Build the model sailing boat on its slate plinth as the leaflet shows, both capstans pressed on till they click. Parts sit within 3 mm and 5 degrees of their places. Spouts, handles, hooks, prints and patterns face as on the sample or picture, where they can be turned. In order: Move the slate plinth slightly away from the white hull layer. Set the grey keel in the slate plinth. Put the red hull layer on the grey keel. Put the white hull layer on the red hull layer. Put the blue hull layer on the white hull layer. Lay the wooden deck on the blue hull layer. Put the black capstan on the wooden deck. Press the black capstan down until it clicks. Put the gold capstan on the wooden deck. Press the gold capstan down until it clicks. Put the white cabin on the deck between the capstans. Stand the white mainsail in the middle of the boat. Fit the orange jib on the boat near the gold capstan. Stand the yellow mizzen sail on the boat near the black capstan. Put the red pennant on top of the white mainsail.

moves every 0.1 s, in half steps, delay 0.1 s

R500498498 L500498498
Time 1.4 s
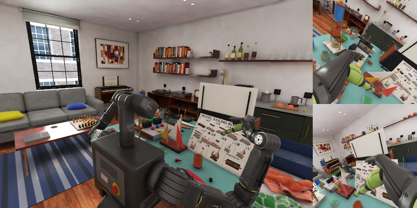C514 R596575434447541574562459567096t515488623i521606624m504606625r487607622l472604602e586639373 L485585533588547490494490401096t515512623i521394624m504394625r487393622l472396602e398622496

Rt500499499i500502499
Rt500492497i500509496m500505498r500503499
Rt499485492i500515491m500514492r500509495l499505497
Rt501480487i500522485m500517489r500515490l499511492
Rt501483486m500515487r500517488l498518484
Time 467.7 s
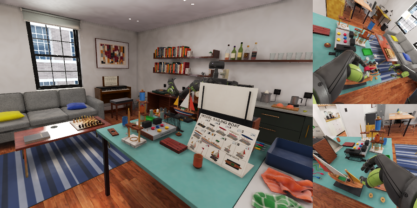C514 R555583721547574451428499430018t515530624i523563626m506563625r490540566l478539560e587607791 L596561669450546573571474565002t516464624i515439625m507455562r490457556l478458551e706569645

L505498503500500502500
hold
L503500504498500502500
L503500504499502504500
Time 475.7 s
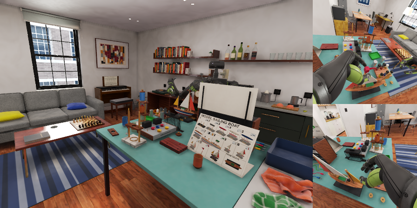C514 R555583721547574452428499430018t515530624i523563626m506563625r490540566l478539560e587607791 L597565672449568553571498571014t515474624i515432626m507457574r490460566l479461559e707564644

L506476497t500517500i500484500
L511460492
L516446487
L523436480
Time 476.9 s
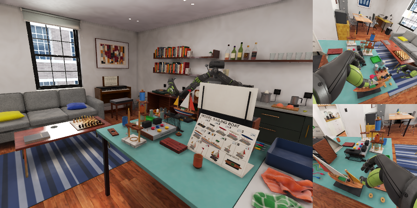C514 R555584721547574452428499430018t515530624i523563626m506563625r490540566l478539560e587606791 L606542662449568553571498571039t515491624i515416626m507457574r490460566l479461559e712551641

hold
hold
hold
hold
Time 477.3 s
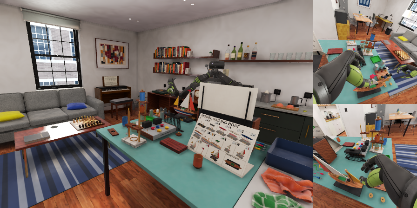C514 R555583721547574452428499430018t515530624i523563626m506563625r490540566l478539560e587607791 L606542663449568553571498571039t515491624i515416626m507457574r490460566l479461559e712551641

hold
hold
hold
hold
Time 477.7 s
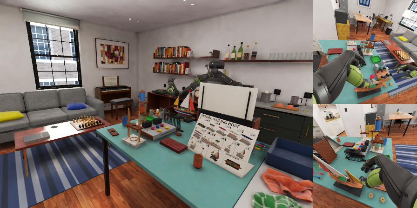C514 R555583721547574452428499430018t515530624i523563626m506563625r490540566l478539560e587607791 L606542662449568553571498571039t515491624i515416626m507457574r490460566l479461559e712551641

hold
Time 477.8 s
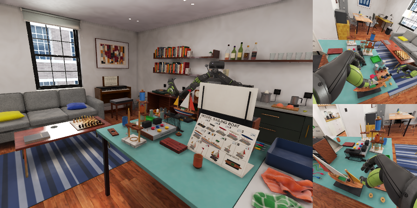C514 R555583721547574452428499430018t515530624i523563626m506563625r490540566l478539560e587607791 L606542663449568553571498571039t515491624i515416626m507457574r490460566l479461559e712551641

hold
hold
hold
hold
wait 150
done
